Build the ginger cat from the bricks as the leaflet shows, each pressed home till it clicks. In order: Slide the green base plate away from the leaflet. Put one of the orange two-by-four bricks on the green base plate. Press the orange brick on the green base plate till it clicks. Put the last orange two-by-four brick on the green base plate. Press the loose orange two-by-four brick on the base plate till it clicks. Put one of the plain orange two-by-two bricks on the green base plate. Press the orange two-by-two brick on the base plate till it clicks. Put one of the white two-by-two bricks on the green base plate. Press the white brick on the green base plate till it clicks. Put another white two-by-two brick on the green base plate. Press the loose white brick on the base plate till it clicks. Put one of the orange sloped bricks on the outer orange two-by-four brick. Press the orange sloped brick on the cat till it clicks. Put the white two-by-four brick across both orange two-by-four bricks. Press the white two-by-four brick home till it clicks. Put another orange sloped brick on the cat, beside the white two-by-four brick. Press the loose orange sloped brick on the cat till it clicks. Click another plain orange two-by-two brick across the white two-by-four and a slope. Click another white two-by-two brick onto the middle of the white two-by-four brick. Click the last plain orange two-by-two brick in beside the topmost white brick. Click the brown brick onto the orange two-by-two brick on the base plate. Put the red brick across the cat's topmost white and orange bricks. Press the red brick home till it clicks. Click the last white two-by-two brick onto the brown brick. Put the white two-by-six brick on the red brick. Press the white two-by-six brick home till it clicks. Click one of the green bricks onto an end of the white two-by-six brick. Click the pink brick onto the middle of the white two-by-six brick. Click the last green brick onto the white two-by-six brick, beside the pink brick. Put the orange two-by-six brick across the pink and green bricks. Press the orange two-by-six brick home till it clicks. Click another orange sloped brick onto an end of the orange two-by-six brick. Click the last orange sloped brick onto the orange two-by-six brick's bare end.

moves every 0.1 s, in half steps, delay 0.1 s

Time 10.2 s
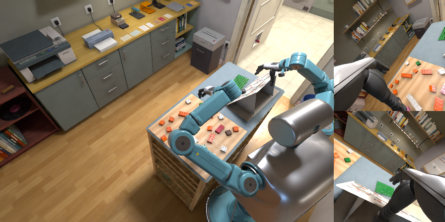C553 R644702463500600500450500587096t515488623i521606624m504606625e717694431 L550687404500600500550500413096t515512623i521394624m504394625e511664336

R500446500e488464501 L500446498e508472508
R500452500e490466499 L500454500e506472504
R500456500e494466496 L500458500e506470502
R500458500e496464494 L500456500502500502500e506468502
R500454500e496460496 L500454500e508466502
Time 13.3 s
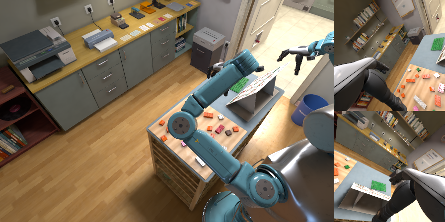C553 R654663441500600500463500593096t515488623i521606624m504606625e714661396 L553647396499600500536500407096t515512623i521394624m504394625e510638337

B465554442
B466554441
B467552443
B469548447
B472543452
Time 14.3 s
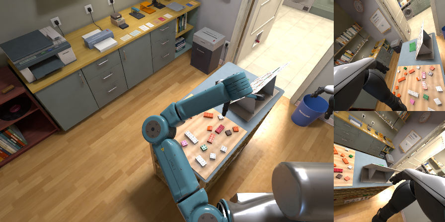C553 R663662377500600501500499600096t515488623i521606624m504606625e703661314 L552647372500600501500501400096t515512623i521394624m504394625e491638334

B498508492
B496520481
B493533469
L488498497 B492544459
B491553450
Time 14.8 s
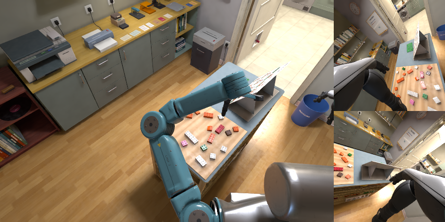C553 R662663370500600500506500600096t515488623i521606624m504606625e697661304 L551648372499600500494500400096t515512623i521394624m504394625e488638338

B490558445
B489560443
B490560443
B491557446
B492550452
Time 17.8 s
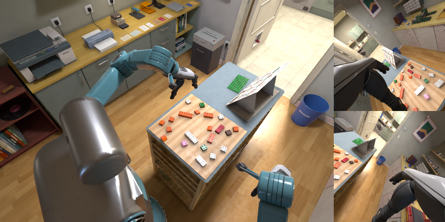C553 R576663296500600500585500552096t515488623i521606624m504606625e543661229 L515647388500600500415500448096t515512623i521394624m504394625e451638420

B487569438
B487568439
B487566441
B487564443
B488562445
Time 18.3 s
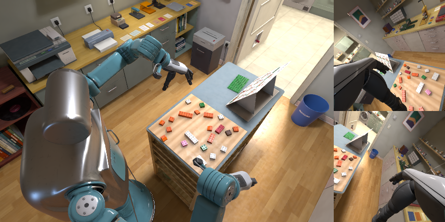C553 R546663293500600500595500530096t515488623i521606624m504606625e498661235 L508647397500600500405500470096t515512623i521394624m504394625e454638443

B488559447
B489555450
B489552454
B490548457
B491543461
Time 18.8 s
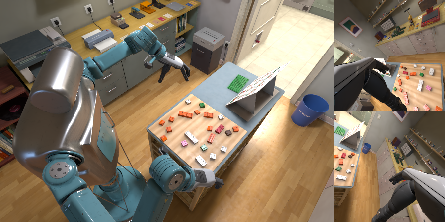C553 R521663296500600500599500511096t515488623i521606624m504606625e463661249 L505647405500600500401500490096t515512623i521394624m504394625e461638462

B492538465
B492534469
B493529474
B494524479
B496518484
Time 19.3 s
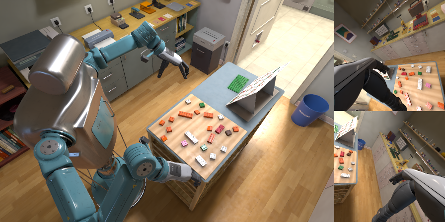C553 R505663300500600500600500498096t515488623i521606624m504606625e441661262 L504647411500600500400500503096t515512623i521394624m504394625e467638473

B497512489
B498507494
B499504496
B498509490
B494521479
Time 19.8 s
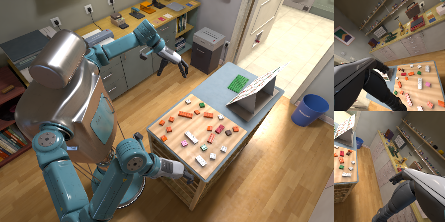C553 R501663302500600500600500494096t515488623i521606624m504606625e435661266 L503647413500600500400500507096t515512623i521394624m504394625e469638476

B491534468
B489545458
B488553450
B487558445
B486559443
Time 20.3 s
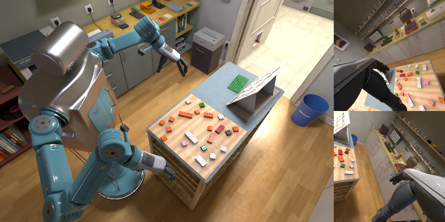C553 R485663308500600500598500480096t515488623i521606624m504606625e415661281 L502647417500600500402500520096t515512623i521394624m504394625e477638484

B486558443
B487555447
B489549453
B491540461
B493529471
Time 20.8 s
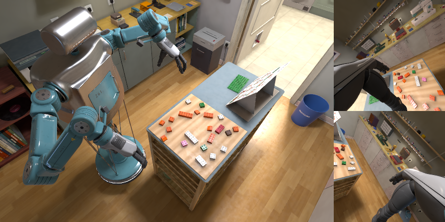C553 R462662322500600500592499460096t515488623i521606624m504606625e389661310 L502647425500600500408500540096t515512623i521394624m504394625e492638496

B496516483
hold
hold
hold
hold
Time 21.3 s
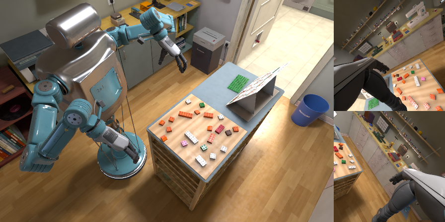C553 R457663325500600500589500455096t515488623i521606624m504606625e383661318 L503647426500600500411500546096t515512623i521394624m504394625e496638498

hold
hold
hold
hold
B500503498
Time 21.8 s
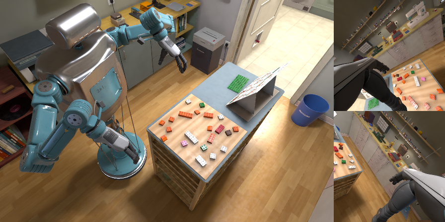C553 R457663325500600500589500455096t515488623i521606624m504606625e383661318 L503647426500600500411500545096t515512623i521394624m504394625e496638498

B499509492
B499517485
B499525477
B499532470
B498539464
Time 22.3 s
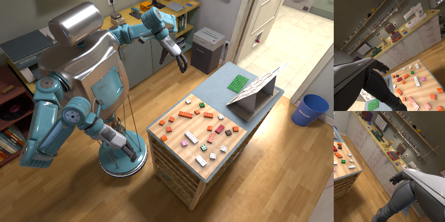C553 R454663328500600500587500451096t515488623i521606624m504606625e380661325 L504647427500600500413500549096t515512623i521394624m504394625e501638499

B498546459
B498552454
B498556449
B499560445
B499564442
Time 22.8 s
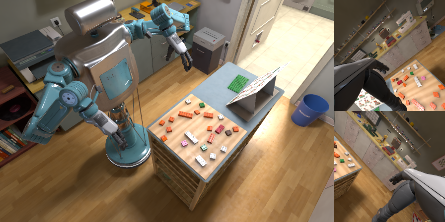C553 R445663343500600500578500437096t515488623i521606624m504606625e371661351 L511647432500600500422500563096t515512623i521394624m504394625e520638503

B499567439
B499568438
B499568437
B499568438
B499567439
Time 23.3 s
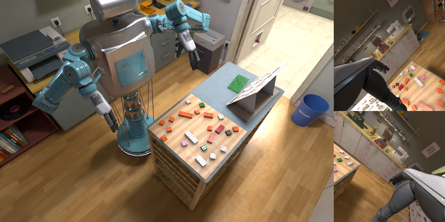C553 R437663365500600500561500421096t515488623i521606624m504606625e366661390 L522647436500600500439500580096t515512623i521394624m504394625e547638502

B498565441
B498562444
B499558447
B499553451
B498548456
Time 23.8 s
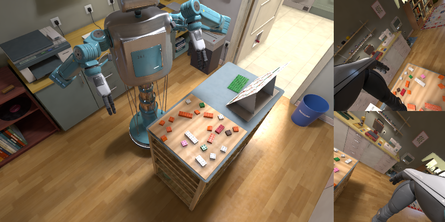C553 R434662387500600500541500409096t515488623i521606624m504606625e371661428 L532647437500600500459500591096t515512623i521394624m504394625e572638496

B498542462
B498535468
B499527475
B499520482
B499512489
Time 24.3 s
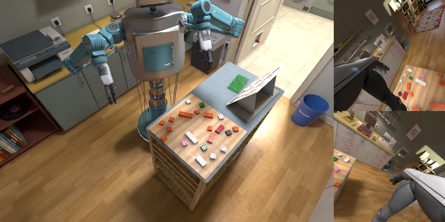C553 R434662401500600500528500404096t515488623i521606624m504606625e378661450 L539647436500600500472500596096t515512623i521394624m504394625e587638490

hold
hold
hold
hold
hold
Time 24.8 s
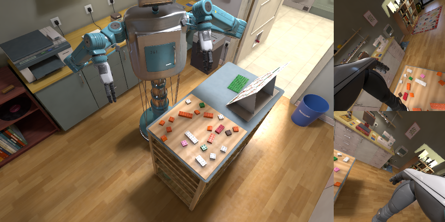C553 R434663402500600500526500404096t515488623i521606624m504606625e379661453 L539647436500600500474500597096t515512623i521394624m504394625e588638489

hold
hold
hold
hold
Li501500500
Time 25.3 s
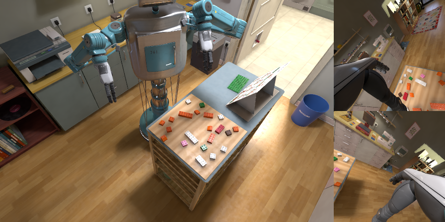C553 R434663402500600500526500404096t515488623i521606624m504606625e379661453 L540647436500600500474500597096t515512623i521394624m504394625e588638489

Li502500500m501500500
Li502500500m502500500
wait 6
L500502500500500502500
L502506500500500504500
L506510500500502506500e506520500
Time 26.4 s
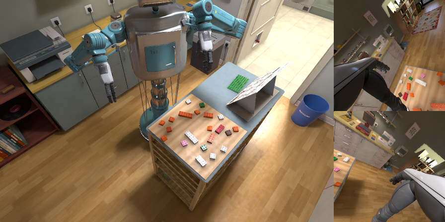C553 R434663402500600500526500404096t515488623i521606624m504606625e379661453 L540648436500600500474500597096t515512623i523394624m506394625e589638489

L508514500502502508500e508526500
L510518501503502512500e512536501
L512520501503502514500e512540503
L516526501503500516500e512550503
L520528501503500518500e517554509
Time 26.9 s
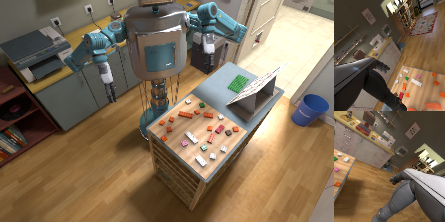C553 R434663402500600500526500404096t515488623i521606624m504606625e379661453 L542652436491600502476496597096t515512623i523394624m506394625e591646489

L526532505501498520500e519560515
L532536506501498520500e519566519
L538540508501496520500e519570525
L543544510503494522500e518574531
L549546513503490522500e518574539
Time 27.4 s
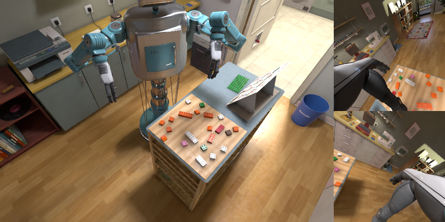C553 R434663402500600500526500404096t515488623i521606624m504606625e379661453 L548660438473596503476490596096t515512623i523394624m506394625e596662494

L557548517501488520500e516572545
L563552521501486518500e517572553
L567554526501484516500e515568559
L572554534503480512500e513562565
L574554542502478508500e512556573
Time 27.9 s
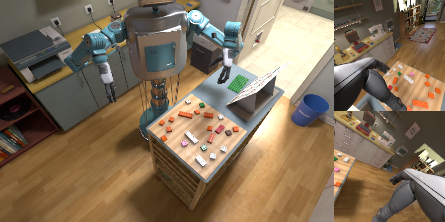C553 R434663402500600500526500404096t515488623i521606624m504606625e379661453 L563673442455590500467484593096t515512623i523394624m506394625e601682507

L577554548502478506500e510550580
L577552552502478504500e508544582
L577550558504478500500e508534584
L576544564506478494500e507524586
L574538566506478492500e504514584
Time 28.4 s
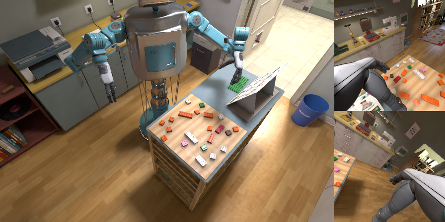C553 R434663402500600500526500404096t515488623i521606624m504606625e379661453 L583687455452587492450480584096t515512623i523394624m506394625e603694528

L568530569507478488500e504504582
L564524569507480486500e506496580
L560516569507484484500e504490576
L554510565509486481500e504484570
L547502562509488481500e505476564
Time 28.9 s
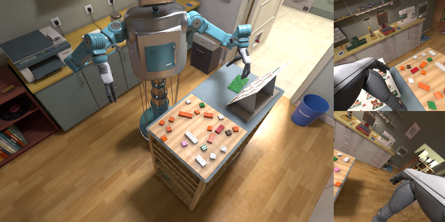C553 R434663402500600500526500404096t515488623i521606624m504606625e379661453 L602695473463592488433483572096t515512623i523394624m506394625e604696550

L541498556509490481500e505474558
L535494550509492479500e503472552
L530488544509494479500e504468544
L526486539509496481500e504470538
L522488533507496484500e502474532
